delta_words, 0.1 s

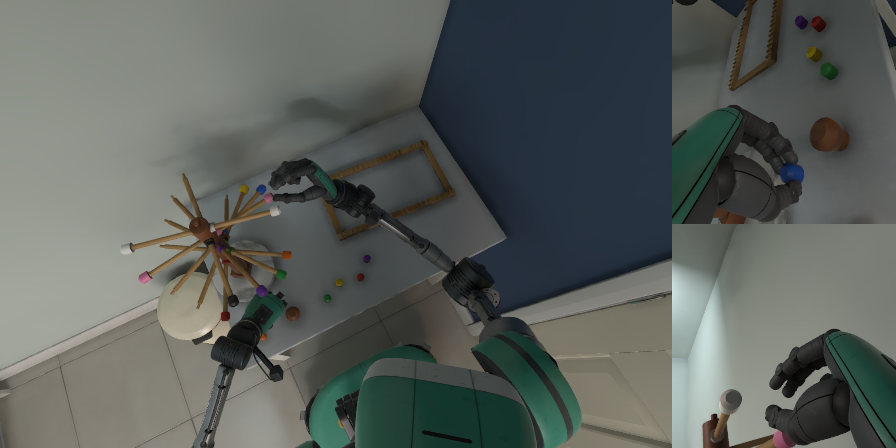R -126 732 337, -88 -22 -42, -7 -82 57, 14, tips 15 32 125, 24 61 125, 6 61 125, -10 40 66, -22 39 59. L -175 1018 134, -17 97 18, -61 4 -79, 12, tips 15 -33 124, 23 -61 125, 6 -60 125, -10 -42 56, -22 -42 51. Base. Camera 1079, -1 94 34, 100 1 0

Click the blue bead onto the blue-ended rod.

R up 26 away 34 tipnear 7 ccw 2 tipright 6 close 1t500500500i500501500m500500500r500500501l500500500 L right 15 up 51 near 3 tipaway 3 cw 4 tipright 9 close 12t501490497i499506498m500506498r500500500l500500500 B500500500
